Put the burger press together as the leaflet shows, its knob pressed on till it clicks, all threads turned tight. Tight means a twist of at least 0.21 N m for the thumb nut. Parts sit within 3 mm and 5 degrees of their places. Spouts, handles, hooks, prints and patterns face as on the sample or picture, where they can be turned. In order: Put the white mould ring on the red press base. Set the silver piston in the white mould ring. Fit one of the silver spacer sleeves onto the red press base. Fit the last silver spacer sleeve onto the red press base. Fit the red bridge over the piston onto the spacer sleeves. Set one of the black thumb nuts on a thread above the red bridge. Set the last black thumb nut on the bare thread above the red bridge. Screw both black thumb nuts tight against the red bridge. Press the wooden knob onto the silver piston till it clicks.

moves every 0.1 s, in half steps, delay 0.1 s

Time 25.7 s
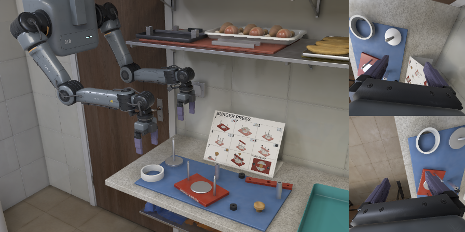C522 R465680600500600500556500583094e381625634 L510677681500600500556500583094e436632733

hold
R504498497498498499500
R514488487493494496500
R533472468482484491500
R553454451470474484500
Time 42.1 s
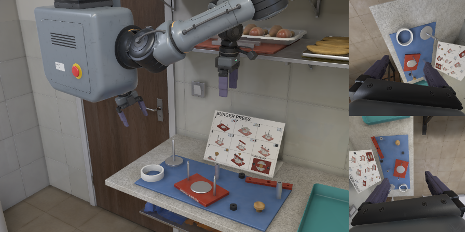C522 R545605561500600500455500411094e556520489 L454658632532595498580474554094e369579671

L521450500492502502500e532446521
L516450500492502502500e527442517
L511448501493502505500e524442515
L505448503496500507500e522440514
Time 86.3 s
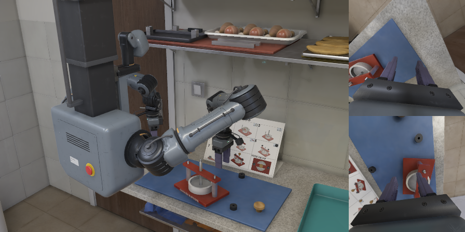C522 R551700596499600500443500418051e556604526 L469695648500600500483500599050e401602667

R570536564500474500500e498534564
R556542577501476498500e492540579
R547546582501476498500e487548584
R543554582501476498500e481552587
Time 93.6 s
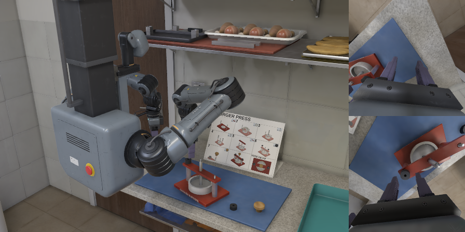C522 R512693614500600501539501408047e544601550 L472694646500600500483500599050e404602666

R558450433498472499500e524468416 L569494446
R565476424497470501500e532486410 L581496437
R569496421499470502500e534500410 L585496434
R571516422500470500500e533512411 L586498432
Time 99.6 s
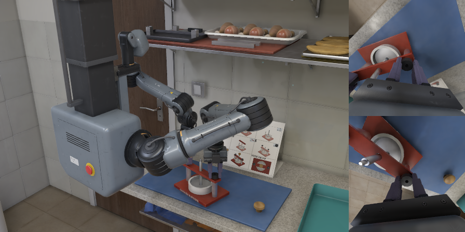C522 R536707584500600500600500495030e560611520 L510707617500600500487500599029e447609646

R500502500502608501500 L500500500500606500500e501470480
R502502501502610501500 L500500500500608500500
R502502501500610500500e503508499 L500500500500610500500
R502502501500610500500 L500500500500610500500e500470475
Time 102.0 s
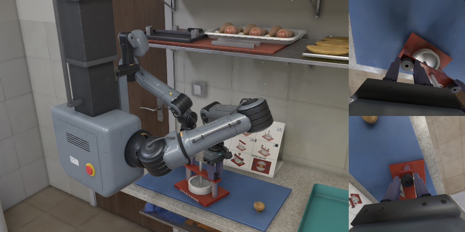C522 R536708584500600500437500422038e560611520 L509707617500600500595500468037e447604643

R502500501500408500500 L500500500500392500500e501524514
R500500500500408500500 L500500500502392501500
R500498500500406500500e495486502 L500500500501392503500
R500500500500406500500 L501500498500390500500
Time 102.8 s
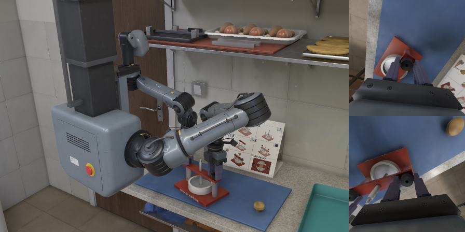C522 R536708584500600500567500426038e559607520 L510707617500600500523500597037e447614649

R500500500500408500500 L500502500500390500500e499504502
R502500501500414500483 L500500500500398500483
R500500500500444500500 L501502498500436500500
R499500502500486500500 L500502500500484500500
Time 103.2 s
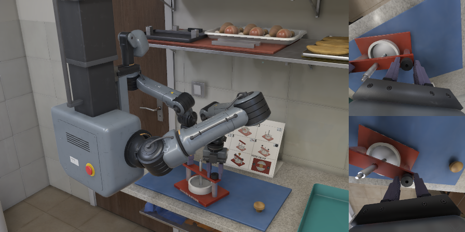C522 R536708584500600500598500482038e558606521 L510708617500600500449500586037e447616650

R500500500500542500500 L500500500500540500500
R500500500500588500500 L500500500500586500500e499474488
R500500500500606500500 L500500500500606500500
R500500500500608500500 L500500500500608500500
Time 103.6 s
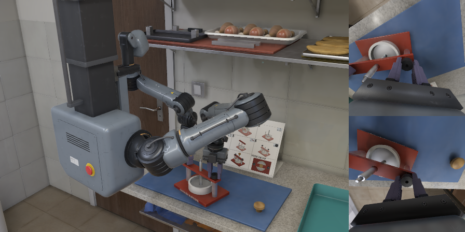C522 R536708584500600500583500445030e559609520 L510708617500600500487500599030e447612648

R500500500500608500500e505510498 L500500500500610500500e500468482
R500500500500610500500 L500500500500610500500
R500498500500610500500 L500500500500608500500
R498498499500608500500e503510499 L500500500500608500500e500470479
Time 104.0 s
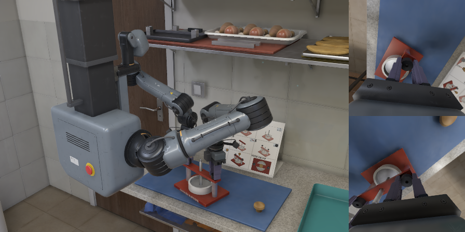C522 R536708584500600500515500401030e561612520 L510708617500600500564500576030e447606644

R500498500500610500500 L500500500500610500500
R499498502500608500500 L499500502500608500500
R499498502500608500500e502508501 L499500502500608500500e501470473
R499498502500610500500 L499500502500608500500
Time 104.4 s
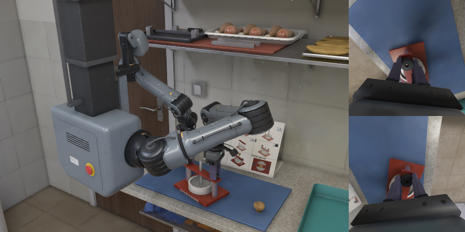C522 R536708584500600500437500422030e562614519 L510708617500600500600500504030e447599639

R499498502500610500500e500502500 L500500500500610500500
R499498502500608500500e494484503 L502500501500610500500
R499498502500608500500 L502500501500608500500e503484481
R499498502500610500500 L502500501500608500500e502496496
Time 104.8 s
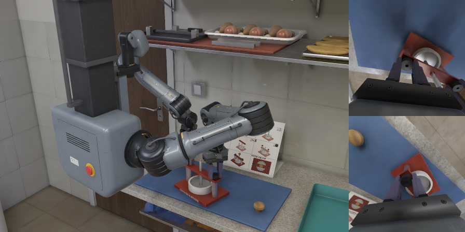C522 R536708584500600500400500494030e561613519 L509708617500600500570500428030e448594633

R499498502500610500500 L502500501499608502500e500502500
R499498502500602500500 L502500501499602502500e499504502
R499498502500562500500 L502500501500564500500
R499498502500522500500
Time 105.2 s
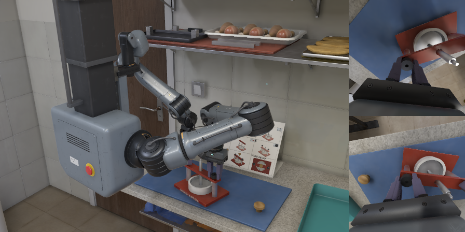C522 R536708584500600500424500565030e562615519 L509708617500600500501500400030e447594634

hold
L502500501500500500500
hold
hold
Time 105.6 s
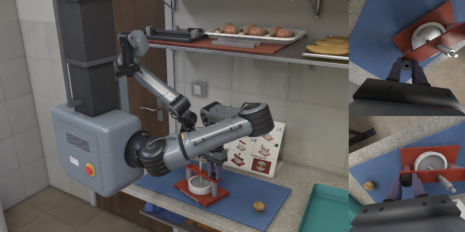C522 R536708584500600500427500568030e562615519 L509708617500600500497500400030e447594634

R500498500500500500510 L502500501500500500510
R500498500500494500508 L502500501500494500508
R500498500500454500500 L502500501500456500500
R500498500500412500500e496490503 L502500501500414500500
R499498502500394500500 L502500501500392500500
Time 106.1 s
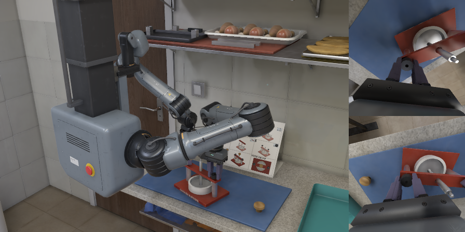C522 R536708584500600500408500540038e562614519 L510708617501600500529500404040e447597636

R500500500500392500500e494484503 L500500500499390502500
R500502500500392500500 L500500500499392502500
R500500500498392499500 L498500499502392501500
R500500500498390499500e495488504 L500500500502390501500e500526518
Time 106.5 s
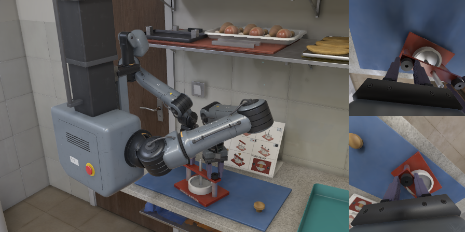C522 R536708584500600500408500460038e561612520 L510708617500600500590500457038e447604643

R500500500500390500500 L500500500500390500500
R501500498500392500500e496486500 L501500498500392500500
R500500500500392500500 L500500500500392500500
R500500500500392500500 L500500500500392500500
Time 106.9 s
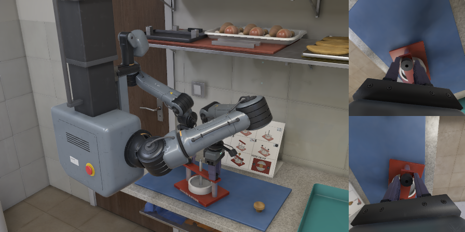C522 R536708584500600500469500405038e560609520 L510708617500600500592500539038e447610647

R500500500500392500500e493486501 L500500500500392500500e502524510
R500498500500390500500 L500500500500392500500e502516505
R500498500500390500500 L500500500500392500500e502504501
R500500500500392500500e503506499 L500500500499390502500e503502499
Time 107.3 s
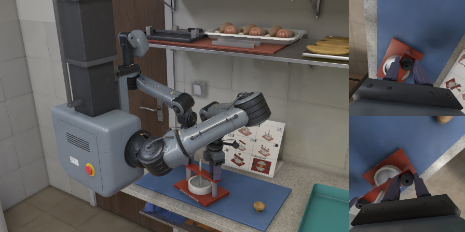C522 R536707584500600500549500413038e558606521 L510708617501600500534500594038e447614649

R500502500500392500500 L500500500499390502500e502498496
R501500498500390500500 L500500500500390500500
R502498501500398500482 L501500498500400500483
R500500500500436500500 L500502500500436500500
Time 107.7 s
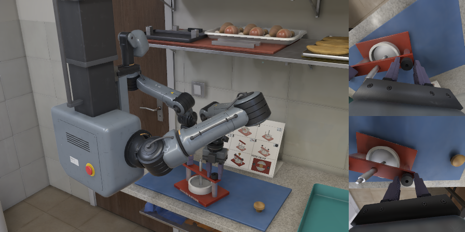C522 R536708584500600500597500476038e558606521 L510708617500600500455500589038e447617650

R500502500500482500500 L500500500500482500500e501498498
R500502500500540500500 L500500500500540500500
R500500500500586500500 L500500500500588500500
R500500500500606500500e506512497 L500500500500606500500e500472487
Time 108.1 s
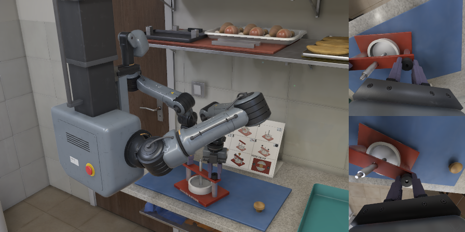C522 R536708584500600500589500454028e559608521 L510708617500600500476500597028e447615649

R500500500500610500500 L500500500500608500500
R500500500500608500500e505512498 L500500500500608500500
R500500500500608500500 L500500500500610500500
R500500500500610500500e504510497 L499500502500610500500e499468481
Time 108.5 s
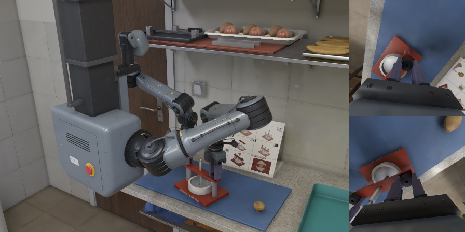C522 R536708584500600500526500403028e560611520 L510708617500600500556500583028e447608646

R500500500500610500500 L499500502500608500500
R500500500500608500500 L499500502500608500500e500470479
R500500500500610500500 L499500502500610500500
R500500500500610500500e503508499 L499500502500608500500e500470475
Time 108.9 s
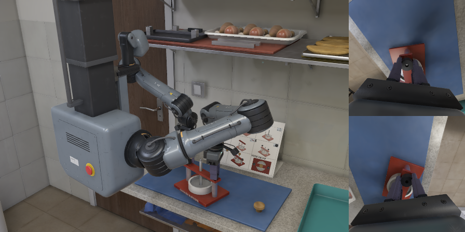C522 R536708584500600500445500416028e561613520 L510708617500600500599500514028e447602641

R500500500500608500500 L501500503498608499500
R500500500500608500500 L501500503498610499500
R500500500500610500500e499494502 L501500503498608499500e500472470
R500498500500610500500e494482503 L502500501498608499500e501478478
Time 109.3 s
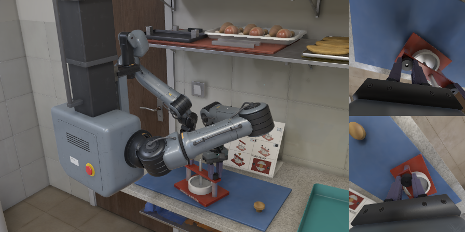C522 R536708584500600500401500484028e562614519 L509708617500600501577501436028e448595634

R500498500500610500500 L502500501498610499500e498494495
R500498500500608500500 L502500501498610499500e498500504
R500498500500602500510 L502500501497602501510e499500502
R500498500500566500500 L502500501497564501509
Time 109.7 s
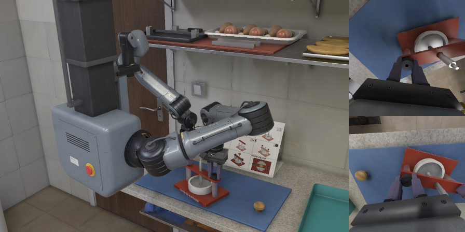C522 R536708584500600500420500561028e562615519 L509708617500600501506501400028e448594633

R500498500500518500500 L502500501497516501500
R500498500500458500500 L502500501497460501500
R500500500500412500500e496490503 L502500501497414501500
R500500500500394500500 L500500500500394500500
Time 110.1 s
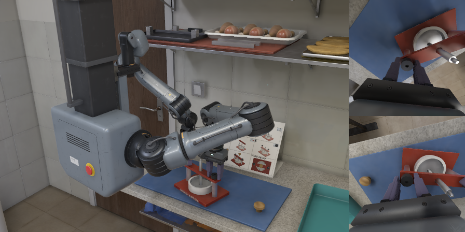C522 R536708584500600500408500540038e562614519 L510708617500600500529500404037e447596636

R500500500500392500500e494486503 L501500498500390500500
R500500500500392500500 L501500498500390500500
R500500500500390500500 L500500500500390500500
R500500500500390500500e495486504 L500500500500392500500e499526520
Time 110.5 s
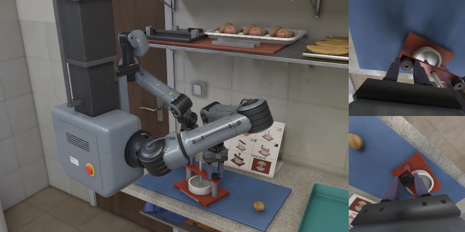C522 R536708584500600500409500460038e561612519 L510708617501600500591499458037e447603642

R500500500500390500500 L498500499499392502500
R500500500500392500500 L500500500500390500500
R500500500500392500500e494486503 L500500500502390501500
R500500500500392500500 L500500500502392501500
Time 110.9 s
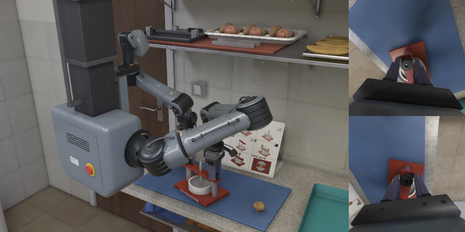C522 R536708584500600500468500405038e560609520 L510708617500600500592500539037e447610647

R500500500501390498500 L500500500500392500500e501524512
R500500500500390500500 L500500500500392500500
R500500500500392500500e500502500 L500500500500392500500e503508504
R502500501500392500500 L500500500500392500500e499502502
